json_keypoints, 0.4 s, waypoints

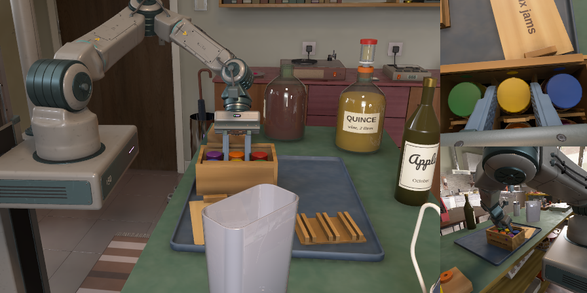R 459 24 82, 1 -57 -82, -100 -1 0, 39. Camera 478 -916 466, -6 94 -35, 100 6 -1
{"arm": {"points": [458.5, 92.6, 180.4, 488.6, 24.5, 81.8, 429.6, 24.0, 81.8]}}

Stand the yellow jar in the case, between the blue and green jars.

{"arm": {"points": [457.9, 91.0, 179.1, 495.7, 23.8, 80.1, 421.8, 23.1, 79.9]}}
